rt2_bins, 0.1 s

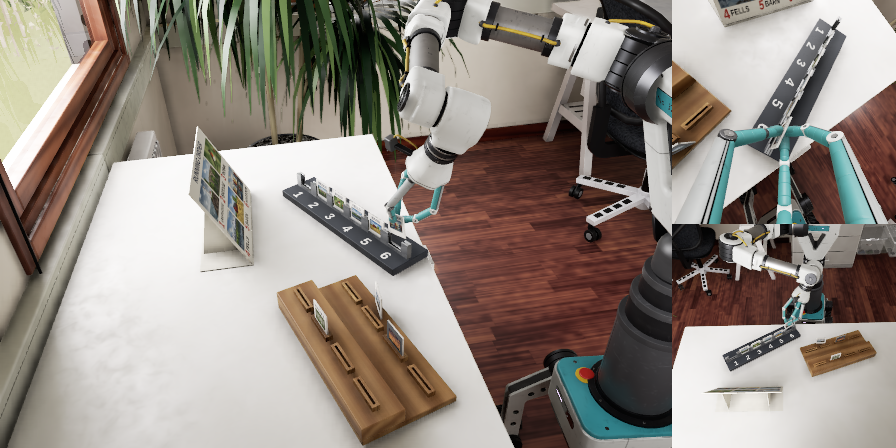R 536 -112 100, 31 -35 -89, -79 -61 -4, 0, tips 0 -7 199, 4 4 199, -5 4 199. Camera 647 819 744, 1 -82 -57, -100 2 -5

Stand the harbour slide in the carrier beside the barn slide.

0 129 128 126 128 128 128 245 128 128 128 128 128 128 128 128 128
